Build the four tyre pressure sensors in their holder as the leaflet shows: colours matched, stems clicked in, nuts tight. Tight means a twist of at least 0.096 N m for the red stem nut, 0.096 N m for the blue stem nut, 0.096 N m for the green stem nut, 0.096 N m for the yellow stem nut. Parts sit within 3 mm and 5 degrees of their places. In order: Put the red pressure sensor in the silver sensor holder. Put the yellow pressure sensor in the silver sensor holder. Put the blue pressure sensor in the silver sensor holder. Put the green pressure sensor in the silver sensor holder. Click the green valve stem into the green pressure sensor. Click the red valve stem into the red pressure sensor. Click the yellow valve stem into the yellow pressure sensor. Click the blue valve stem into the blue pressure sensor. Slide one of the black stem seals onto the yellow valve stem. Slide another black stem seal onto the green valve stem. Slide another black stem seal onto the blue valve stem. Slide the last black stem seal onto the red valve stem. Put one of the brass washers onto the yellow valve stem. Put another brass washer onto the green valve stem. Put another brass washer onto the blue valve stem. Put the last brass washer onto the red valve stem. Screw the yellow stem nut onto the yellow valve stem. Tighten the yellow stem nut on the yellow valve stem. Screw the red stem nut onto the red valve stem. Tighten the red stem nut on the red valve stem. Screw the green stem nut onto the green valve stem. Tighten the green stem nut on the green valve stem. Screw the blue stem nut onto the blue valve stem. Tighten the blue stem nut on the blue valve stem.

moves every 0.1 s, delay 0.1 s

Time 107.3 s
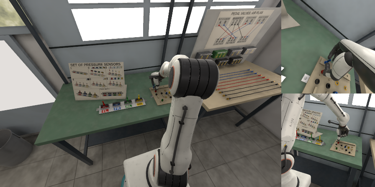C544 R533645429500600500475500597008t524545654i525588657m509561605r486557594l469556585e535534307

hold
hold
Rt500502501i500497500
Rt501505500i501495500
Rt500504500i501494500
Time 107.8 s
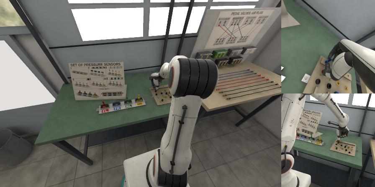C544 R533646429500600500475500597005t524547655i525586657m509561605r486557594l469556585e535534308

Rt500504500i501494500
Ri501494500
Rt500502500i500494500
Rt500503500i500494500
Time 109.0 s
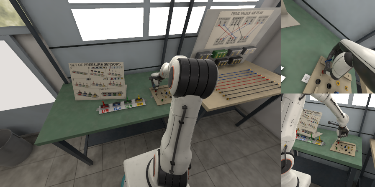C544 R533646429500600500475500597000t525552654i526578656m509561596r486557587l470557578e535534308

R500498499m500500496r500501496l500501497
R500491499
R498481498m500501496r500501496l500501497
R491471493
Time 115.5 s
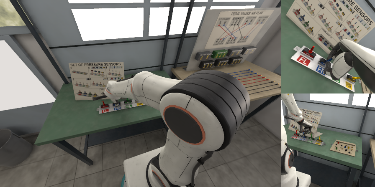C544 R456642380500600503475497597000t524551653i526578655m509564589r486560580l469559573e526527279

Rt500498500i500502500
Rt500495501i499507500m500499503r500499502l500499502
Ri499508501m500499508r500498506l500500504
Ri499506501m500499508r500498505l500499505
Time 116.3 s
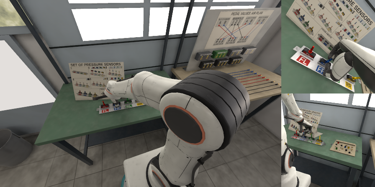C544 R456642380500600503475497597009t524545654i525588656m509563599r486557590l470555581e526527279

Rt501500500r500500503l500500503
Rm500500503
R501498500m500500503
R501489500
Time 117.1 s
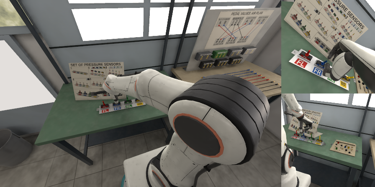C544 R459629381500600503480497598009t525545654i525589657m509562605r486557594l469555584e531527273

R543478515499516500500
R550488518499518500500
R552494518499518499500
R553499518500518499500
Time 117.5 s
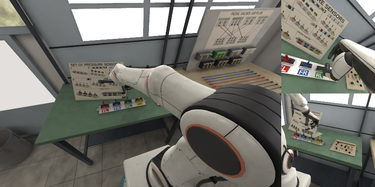C544 R479623388499600502505498600009t525545654i525589657m509562605r486557594l469555584e533527269

R553503518500518499500
R553508518500518499500
R553512518500518498500
R552515518500518498500
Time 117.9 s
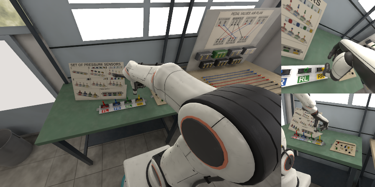C544 R501625396499600501531499595009t525545654i525589657m509562605r486557594l469555584e531527272

R551517518500518499500
R550520517500518499500
R549522516500518499500
R546524516500518498500
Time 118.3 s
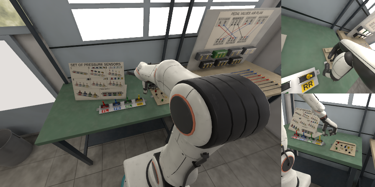C544 R523634403499600500555501584009t525545654i525589657m509562605r486557594l469555584e529527281

R542524514500517498500
R533520511500513499500
R524514507501509499500
R513508503501505498500
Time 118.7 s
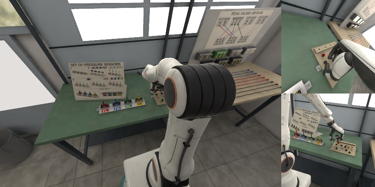C544 R537642408498600499570502571009t525545654i525589657m509562605r486557594l469555584e529529291

hold
R500500500
hold
hold
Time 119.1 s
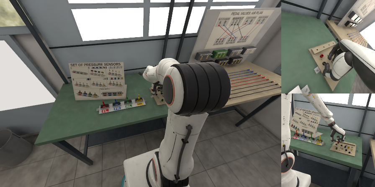C544 R538643409500600500571500570009t525545654i525589657m509562605r486557594l469555584e529529292

hold
hold
hold
hold
hold
R500500499
hold
hold
R500499499
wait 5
R501508499
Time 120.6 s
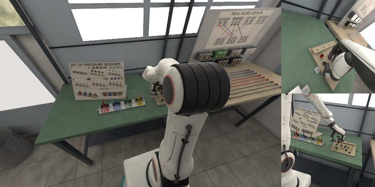C544 R538643409500600500571500570009t525545654i525589657m509562605r486557594l469555584e528529292

R501516499
R500518499
R500512500
R500507499
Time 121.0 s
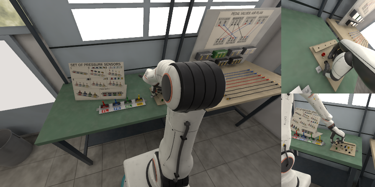C544 R538649409500600500571500570009t525545654i525589657m509562605r486557594l469555584e528530296

hold
hold
Rt500502500i500497500
Rt500505500i500495500
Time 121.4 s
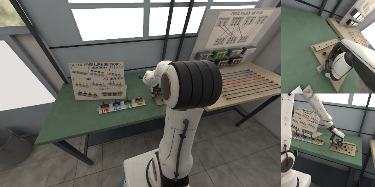C544 R538650409500600500571500570009t525545654i525589657m509562605r486557594l469555584e528530296

hold
Ri501495500
Rt500502501i501495500
Ri501495500
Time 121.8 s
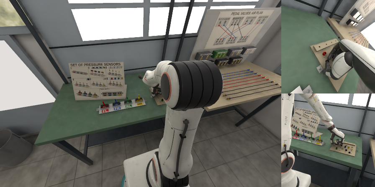C544 R538650409500600500571500570002t525550654i526583657m509561605r486557594l469555584e528530296

Rt500499500i500499499
Rt500500498i500498498m500500497r500501497l501501498
Rt500501498m500500495r500500496l501501496
Rt500504499i500497499r500500496
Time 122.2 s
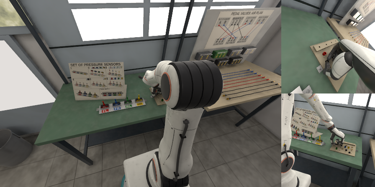C544 R538650409500600500571500570001t525549654i526582656m509562603r486557592l470556583e528530296

Rm500500495r500500496l500500496
Rm500500496r500501496l500501497
Rt500502499l500501497
R501499500m500501498r500501497
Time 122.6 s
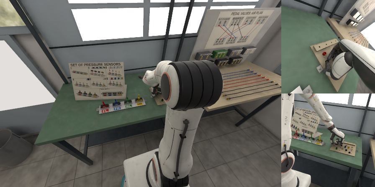C544 R538650409500600500571500570000t524550654i526581657m509562597r486557587l470557578e528530296

R501496500r500501498
R500491499
R499483499
R497477498
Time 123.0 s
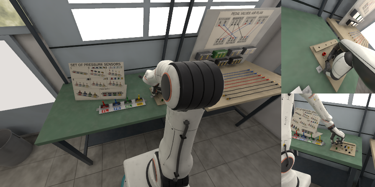C544 R538648409500600500571500570000t524550654i526581656m509563596r486558585l469557577e528529294

R490469494
R481463490
R470465485
R462473481
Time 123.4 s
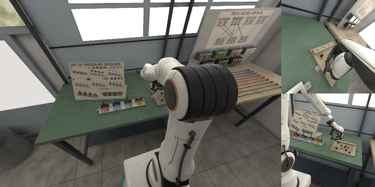C544 R532634406500600501571499570000t524550654i526581656m509563596r486558585l469557577e528527285

R457484478
R454491477
R455498477
R458503479
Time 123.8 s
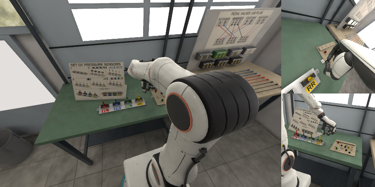C544 R513627396501600501571498570000t524550654i526581656m509563596r486558585l469557577e528527279

R467506484
R477506489
R488503494
hold
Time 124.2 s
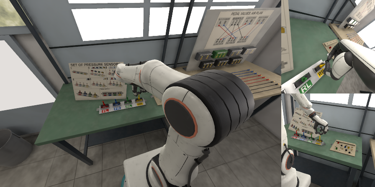C544 R500629390501600501571499570000t524550654i526581656m509563596r486558585l469557577e527527280

hold
hold
hold
hold
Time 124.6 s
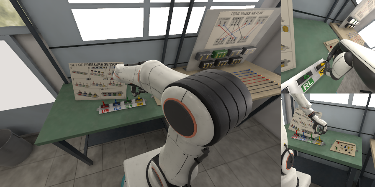C544 R500629390500600500571500570000t524550654i526581656m509563596r486558585l469557577e527527280

hold
R501501499498500503500
R502502500496500505500
R502506501495500505500
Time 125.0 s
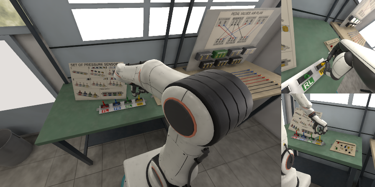C544 R500630390497600497571505570000t524550654i526581656m509563596r486558585l469557577e527527280

R501511500495500505500t501503499
R501517499
R501521499
R501520499
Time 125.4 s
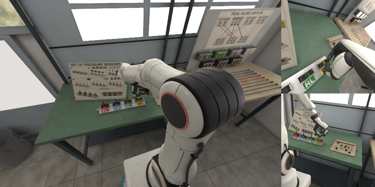C544 R500637390492599492571511570000t525551654i526581656m509563596r486558585l469557577e526527283

R501516500t500502499i500498500
R501509500t500501500i500499500
Rt500499500i500501500
Rt500499500
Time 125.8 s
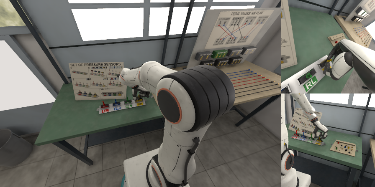C544 R500641390492599492571511570001t525550654i526581657m509563596r486558585l469557577e525528285

Rt500498500i500502499
Rt500497500i499503500
Rt500495500i499506500m500500502r500500501l500500501
Rm500500503r500500503l500499502
Rt500498501m500501505
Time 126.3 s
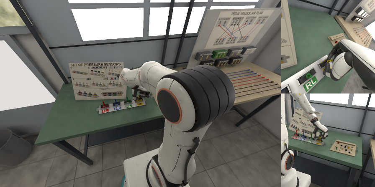C544 R500642390492599492571511570007t524546654i525586657m509563597r486558586l469557577e525528285

Rm500500503r500500503l500500502
Rm500500503r500500503l500500502
Rm499500503l500500502
Rm499500503r499500503l500500502
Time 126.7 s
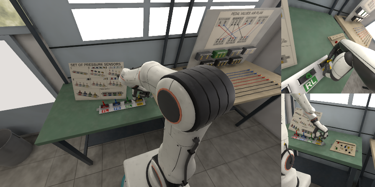C544 R500642390492599493571511570010t524545655i525588657m509563601r486558590l469557580e525528285

Rm500500503r499500503l501500502
Rl501500502
R500498499m500500502r500499502
R500491499l500499501
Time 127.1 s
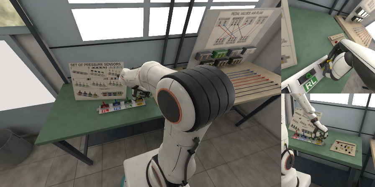C544 R500641390492599493571511570010t524545655i525589657m509562604r485558593l469557583e525528285

R501481500l500499501
R504471501m500500501l501499501
R510468503
R524478510501500499500
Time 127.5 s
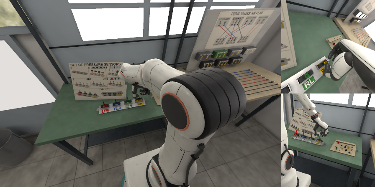C544 R502631390492599493571511570009t524545655i525589657m509562605r486557594l470556584e527527281

R537493516502500498500
R543506519502500498500
R544511519502500498500
R543514518502500497500
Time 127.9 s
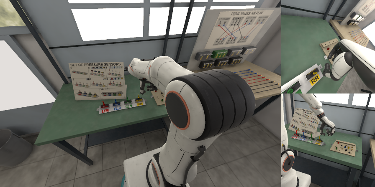C544 R518631398494600495571508570009t524545655i525589657m509562605r486557594l470555584e528527282

R543515518502501497500
R543517518503501497500
R542517518
R539516516503500497500
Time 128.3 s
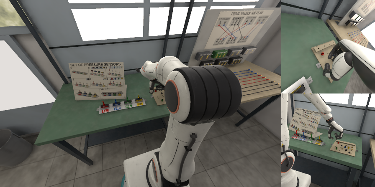C544 R537638407497600496571505570009t524545655i525589657m509562605r486557594l470555584e529528289

R536514515503500497500
R529511511503501498500
R520507508502501498500
R510503504502500498500
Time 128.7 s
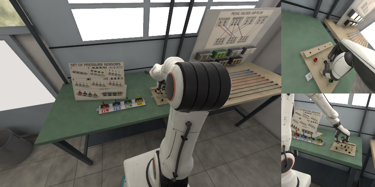C544 R549643412499600499572502570009t524545655i525589657m509562605r486557594l470555584e531529295

hold
R501500499
hold
hold
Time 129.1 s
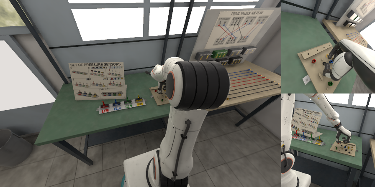C544 R550643413500600500571500570009t524545655i525589657m509562605r486557594l470555584e531529295

hold
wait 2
R500508499
R500516499
R500517499
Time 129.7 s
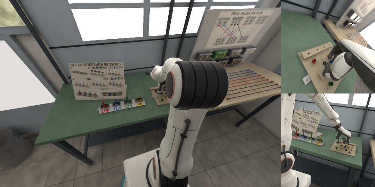C544 R550647412500600500572500570009t524545655i525589657m509562605r486557594l470555584e531530297

R500511499
R500506499
hold
hold
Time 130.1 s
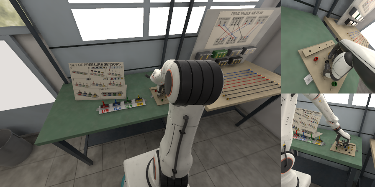C544 R550650413500600500571500570009t524545655i525589657m509562605r486557594l470555584e531530299

R500499499t500503500i500497500
Rt500505500i501495500
Ri501495500
Rt500504500i501495500
Ri500495500
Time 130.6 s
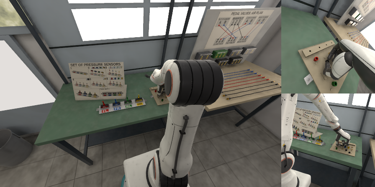C544 R550650412500600500572500570002t524549655i526584657m509562605r486557594l470555584e531530299

Rt500503500i500495500
Rt500500499i500498499m500500499r500500499
Rt500500498i500498498m500500496r500500496l500501497
Rt501503498i501496498m500499495l501500496
Rm500500495r500500496l501500496
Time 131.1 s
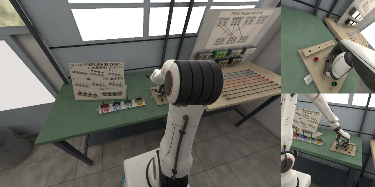C544 R550650412500600500572500570001t524549654i526581656m509562603r486557592l470556582e531530299

Rt500504499m500500495r500500496l500501497
Rr500501496l500501497
Rm500500497
Rr500502498
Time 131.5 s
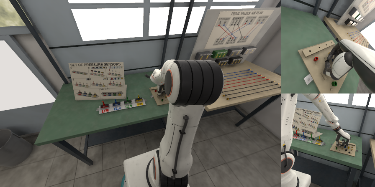C544 R550650412500600500572500570000t524550654i526581657m509562597r486557587l469557578e531530299

R500496499
R500491499
R499484499
R497477498
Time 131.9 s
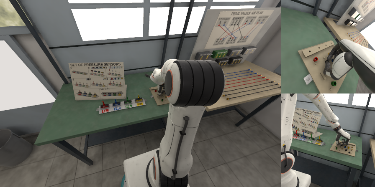C544 R550648412500600500572500570000t524551654i526580657m509562596r486559586l470557578e531530297

R487470494
R476465490
R466468487
R459473484
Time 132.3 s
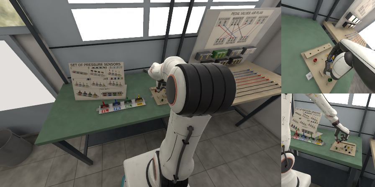C544 R543635410500600501572499570000t524551654i526580657m509562596r486559586l470557578e529528287

R455479482
R453484482
R451490481
R451493481
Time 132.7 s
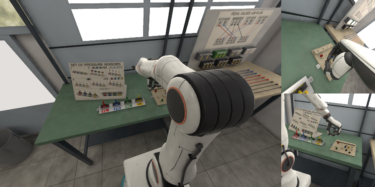C544 R523626402501600502572498570000t524551654i526580657m509562596r486559586l470557578e528527281

R451496480
R451499481
R451502481
R451505481
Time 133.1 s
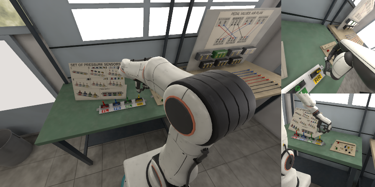C544 R502625394501600502572498570000t524551654i526580657m509562596r486559586l470557578e527527281

R453508481
R458509483
R466508487
R477507491
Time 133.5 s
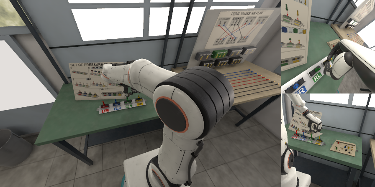C544 R483628386501600501572498570000t524551654i526580657m509562596r486559586l470557578e522528284

R489505495
R497501498
hold
Rt502503499m500501499r500500499l500501499
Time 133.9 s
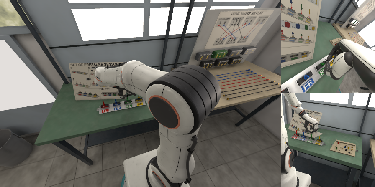C544 R478629384501600501572499570000t524551654i526580657m509562596r486559586l470557578e521528285

hold
hold
hold
hold
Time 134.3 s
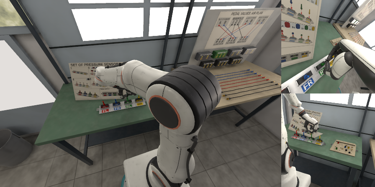C544 R478629384500600500572500570000t525551655i526580657m509563595r486559585l469558577e521528285

R501500500497500503500
R502501500495500505500
R503503501494500507500
R502507501494500507500
